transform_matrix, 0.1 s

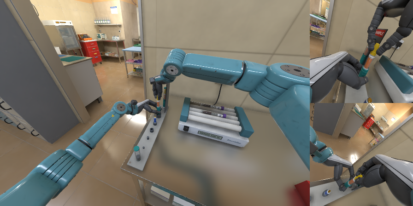R 618 -112 154, -1 0 -100, 98 20 -1, 4, tips 15 37 125, 24 56 125, 6 57 127. L 618 -118 59, -28 -86 -42, -95 31 0, 11, tips 15 -33 124, 21 -57 125, 3 -62 125. Base. Head -10 36. Camera 173 -16 449, 79 -14 -59, -17 -99 0
right matrix: -0.196 0.981 -0.006 0.618 0.981 0.196 -0.003 -0.112 -0.002 -0.007 -1.000 0.154; gripper: 0.004; thumb: 0.015 0.037 0.125; index: 0.024 0.056 0.125; middle: 0.006 0.057 0.127
left matrix: -0.132 -0.950 -0.284 0.618 -0.400 0.313 -0.861 -0.118 0.907 0.000 -0.421 0.059; gripper: 0.011; thumb: 0.015 -0.033 0.124; index: 0.021 -0.057 0.125; middle: 0.003 -0.062 0.125
base: 0.000 0.000 0.000
head: -0.173 0.637

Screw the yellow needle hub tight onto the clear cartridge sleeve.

right matrix: 0.300 0.954 -0.006 0.620 0.954 -0.300 0.002 -0.111 0.000 -0.006 -1.000 0.153; gripper: 0.000; thumb: 0.016 0.048 0.122; index: 0.023 0.052 0.124; middle: 0.006 0.049 0.124
left matrix: -0.129 -0.951 -0.280 0.619 -0.404 0.309 -0.861 -0.113 0.906 0.002 -0.424 0.058; gripper: 0.000; thumb: 0.014 -0.040 0.122; index: 0.021 -0.053 0.124; middle: 0.004 -0.054 0.122
